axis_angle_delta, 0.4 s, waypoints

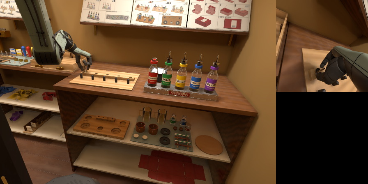R 468 410 64, 5 -1 -100, 99 -15 5, 9, tips 19 36 149, 21 77 150, 8 52 90, -13 48 80. Base. Camera -76 -617 439, 66 60 -45, 69 -72 4

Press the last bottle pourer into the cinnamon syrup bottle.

position: 0.0 0.0 -0.1; rotation: 0.91 -0.41 0.08 0.2; gripper: 0.5; thumb: 0.0 0.4 0.0; index: 0.0 -0.4 0.0; middle: 0.0 0.0 -0.1; ring: 0.0 0.0 0.0
base: 0.0 0.0 0.0
